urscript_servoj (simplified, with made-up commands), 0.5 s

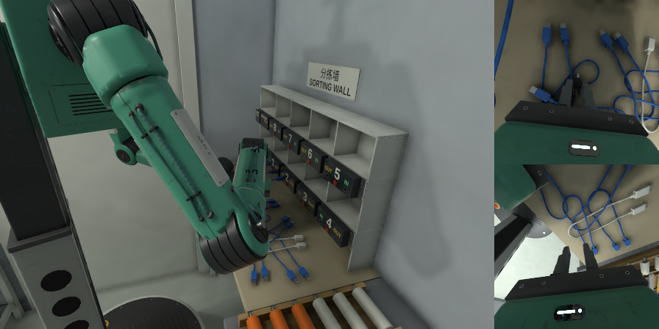R joints 17 34 -48 111 36 -110 2, 393 -220 116, -17 -18 -97, 77 -64 -1, 26. L joints 13 3 -55 84 -6 -62 36, 493 -87 28, 49 -21 -85, -38 -92 1, 18. Torso joints 861. Base. Camera -1 -775 605, 51 75 -42, 83 -56 1
right: servoj([0.3044, 0.5965, -0.8453, 1.9354, 0.6334, -1.9126, 0.0279])
right: rq_move(194)
left: servoj([0.2191, 0.0489, -0.9605, 1.4634, -0.1066, -1.0797, 0.6325])
left: rq_move(214)
set_torso([0.861])
set_base([0.000, 0.000, 0.0000])

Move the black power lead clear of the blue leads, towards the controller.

left: servoj([0.2263, 0.0410, -0.9577, 1.4331, -0.1028, -1.0630, 0.6316])
left: rq_move(255)
